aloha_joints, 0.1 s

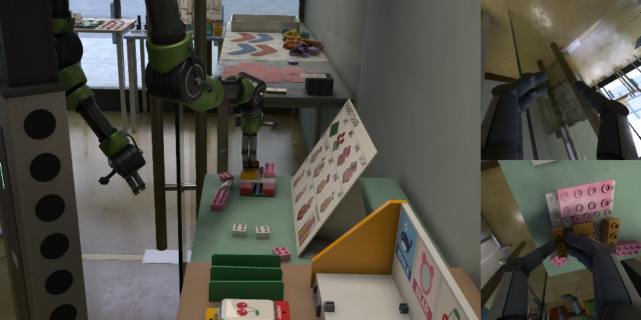R joints -26 7 73 15 -46 152, 496 -5 835, -3 -6 -100, -70 -71 6, 10, tips 0 -14 144, 12 12 146, -12 14 146. L joints -56 -14 54 -44 -100 1, 242 270 724, 43 46 -78, -19 89 42, 41, tips 0 29 145, 12 -28 147, -12 -28 147. Torso joints 785. Base. Camera -406 -1196 1436, 54 75 -37, 81 -58 2
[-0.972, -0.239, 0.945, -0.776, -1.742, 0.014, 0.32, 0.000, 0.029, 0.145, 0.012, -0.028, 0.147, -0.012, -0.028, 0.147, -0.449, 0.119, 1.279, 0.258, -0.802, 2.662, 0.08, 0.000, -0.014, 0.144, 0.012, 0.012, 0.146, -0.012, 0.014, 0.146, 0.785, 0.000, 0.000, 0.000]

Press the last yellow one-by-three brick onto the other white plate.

[-0.972, -0.239, 0.945, -0.775, -1.742, 0.014, 0.32, 0.000, 0.029, 0.146, 0.012, -0.029, 0.146, -0.012, -0.029, 0.146, -0.447, 0.116, 1.283, 0.259, -0.805, 2.661, 0.10, 0.000, -0.015, 0.144, 0.012, 0.013, 0.146, -0.012, 0.015, 0.146, 0.785, 0.000, 0.000, 0.000]
